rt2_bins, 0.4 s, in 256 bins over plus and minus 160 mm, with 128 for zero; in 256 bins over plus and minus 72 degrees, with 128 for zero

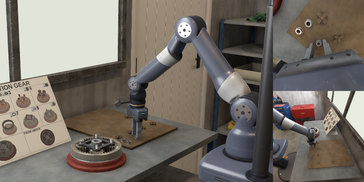R 544 33 34, 0 0 -100, 90 -44 0, 31. Base. Camera -532 1414 673, 60 -76 -25, -78 -62 2

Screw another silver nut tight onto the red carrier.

0 128 128 124 128 128 128 183 128 128 128
